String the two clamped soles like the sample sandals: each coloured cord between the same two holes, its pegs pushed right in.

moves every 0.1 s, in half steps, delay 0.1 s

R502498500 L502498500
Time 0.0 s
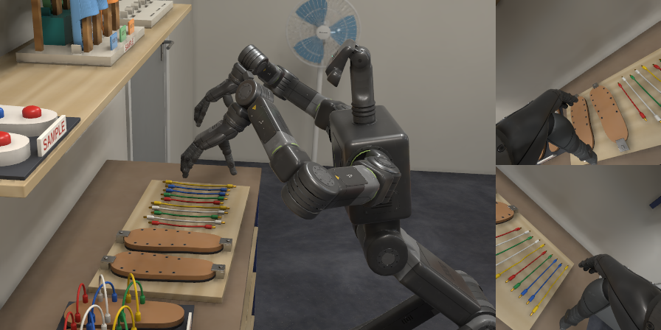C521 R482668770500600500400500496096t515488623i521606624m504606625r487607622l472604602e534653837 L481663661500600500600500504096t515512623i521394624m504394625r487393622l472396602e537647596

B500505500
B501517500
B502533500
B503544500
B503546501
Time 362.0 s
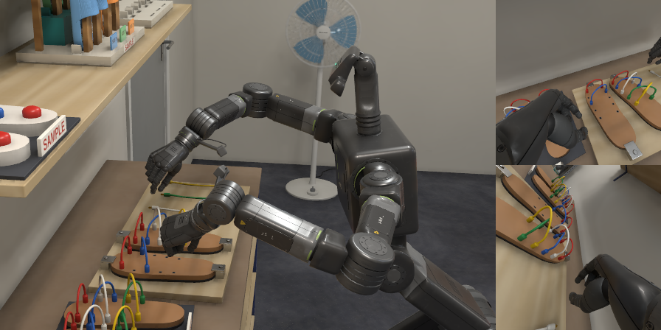C521 R443697707458591503454482413010t515529625i515564626m507544574r490540566l478539560e513656794 L469687605505588547599500489009t515471624i515436626m506457574r490460566l479461559e562668558

R496534546520472517500e517506524
R496534546520470517500
R496534544518472515500
R497532540516476512500 L502498502
R498526532515480512500
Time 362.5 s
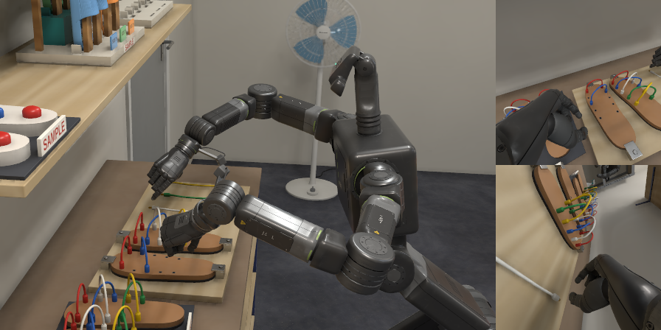C521 R441706718444583507480494402010t515529625i515564626m507544574r490540566l478539560e518659801 L469687605505588547599500489009t515471624i515436626m506457574r490460566l479461559e562668558

R499514520509488507500
R501504508
hold
R502498502500500500500
hold
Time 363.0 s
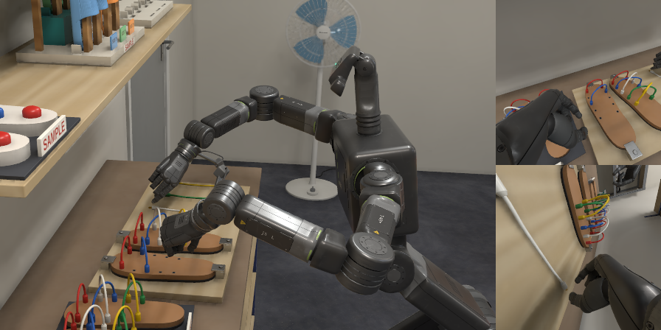C521 R440710723439579507490500401010t515529625i515564626m507544574r490540566l478539560e519661803 L468687605505588547599500489009t515471624i515436626m506457574r490460566l479461559e562668558

hold
R502516500500502502500t500503500i500498500
R504532501t501505499i501494499
R504536501t500502500i500498500
R502524502
R502512502500502502500
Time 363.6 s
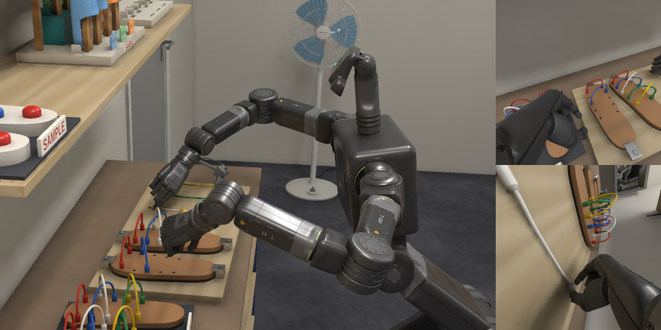C521 R441716722439579507489500401005t515532624i516561625m507544574r490540566l478539560e519663803 L468687605505588547599500489009t515471624i515436626m506457574r490460566l479461559e562668558

R502502500
hold
Ri500501500
hold
Rt500505500i500495500
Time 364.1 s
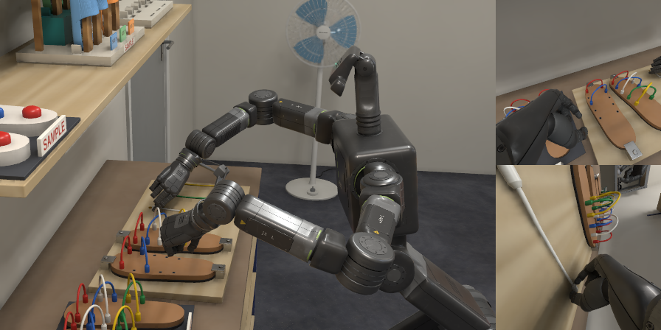C521 R441717722438578508488500401006t515531625i515561625m507544574r490540566l478539560e519664803 L468687605505588547599500489009t515471624i515436626m506457574r490460566l479461559e562668558

hold
Rt500506500i501494500
Ri501493500
Rt501503499i501494498
R501500504t501508497i501491496m500500498r500500498l501500498
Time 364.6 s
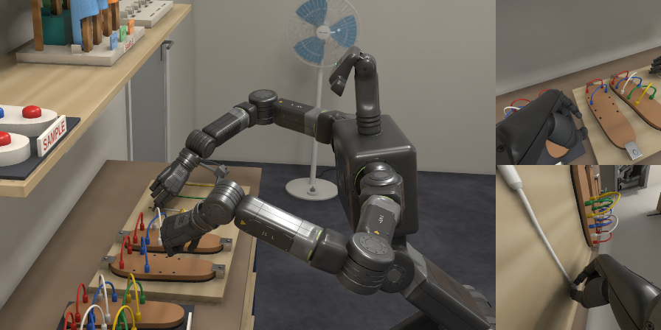C521 R441717722438578508488500401001t514535625i516558627m507544574r490540566l478539560e519664803 L469687605505588547599500489009t515471624i515436626m506457574r490460566l479461559e562668558

Rt502512495i502487494m500500497r500500497
Rm500500497l501501497
Rm500500497r500500497
Rt501511497m500500497r500500497l501500497
Rm500500497l500500498
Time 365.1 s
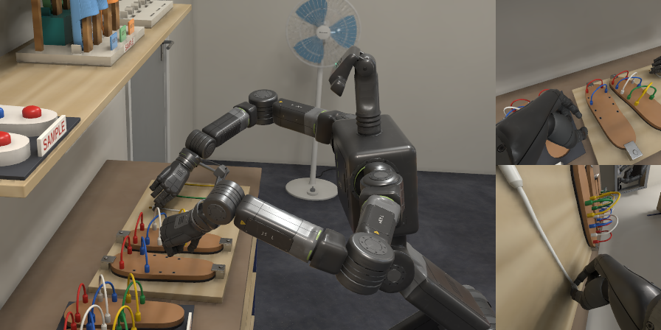C521 R441717722438578508488500401000t515537624i516558626m507544570r491540562l479540556e519664803 L468687605505588547599500489009t515471624i515436626m506457574r490460566l479461559e562668558

Rm500500497r500500497l500500498
Rm500500497l500500498
Rm500500497r499501497l500501498
R494498503500500498500
R477494503m500500497l500501498
R459492507499500496500
